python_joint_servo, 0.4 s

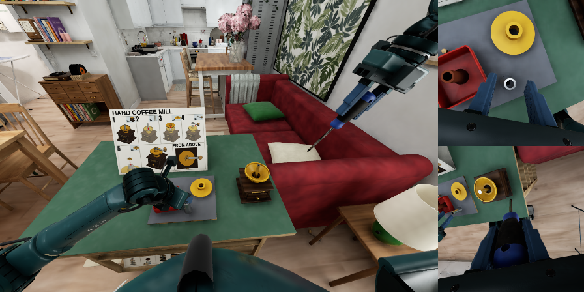R joints 109 72 -78 94 -67 109 -146, 412 -370 1237, 6 29 -96, -6 -96 -29, 33. L joints 35 36 -54 129 -141 90 34, 393 82 955, 37 -26 -89, -56 -83 1, 40. Torso joints 470. Base. Head -6 40. Camera 114 -9 1407, 76 -8 -64, -11 -99 0
right.servo_j([1.904, 1.262, -1.364, 1.637, -1.165, 1.897, -2.547])
right.gripper.move(0.033)
left.servo_j([0.613, 0.629, -0.936, 2.245, -2.467, 1.566, 0.590])
left.gripper.move(0.040)
torso.move(0.470)
base.move(0.000, 0.000, 0.000)
head.move(-0.107, 0.700)

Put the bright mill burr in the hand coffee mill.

right.gripper.move(0.000)
left.servo_j([0.593, 0.631, -0.946, 2.232, -2.492, 1.542, 0.591])
left.gripper.move(0.033)
head.move(-0.110, 0.699)
